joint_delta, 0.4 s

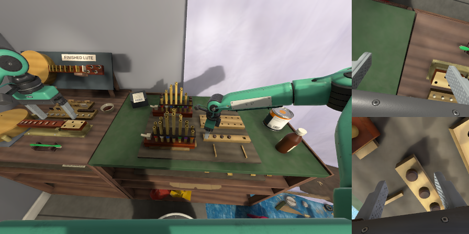R joints 105 35 -126 103 -83 62 -3, 572 -189 981, 0 -1 -100, 90 -43 0, 69. L joints 102 79 -85 110 98 -105 32, 481 468 1200, 0 0 -100, 0 100 0, 110. Torso joints 731. Base. Camera 138 2 1526, 72 0 -70, -1 -100 0

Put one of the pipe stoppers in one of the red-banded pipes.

R456499508485462490510500 L499500500501500501500500 T501 B500500500
